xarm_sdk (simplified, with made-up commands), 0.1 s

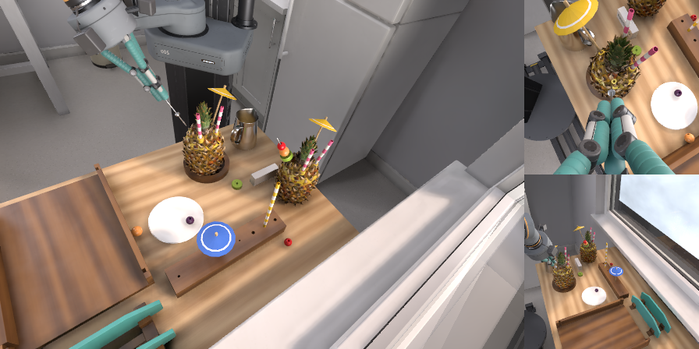R 400 65 244, -9 48 -87, 52 77 37, 2. Base. Camera 901 320 638, -64 2 -77, -15 98 15
arm.set_servo_cartesian([400.2, 65.5, 243.7, 156.8, -18.8, 154.1])
arm.set_gripper_position(13)
base.move(0.0, 0.0, 0.0)

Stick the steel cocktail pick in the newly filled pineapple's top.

arm.set_servo_cartesian([399.1, 65.8, 244.1, 156.7, -18.8, 153.8])
arm.set_gripper_position(0)
base.move(0.2, -0.1, 0.0)
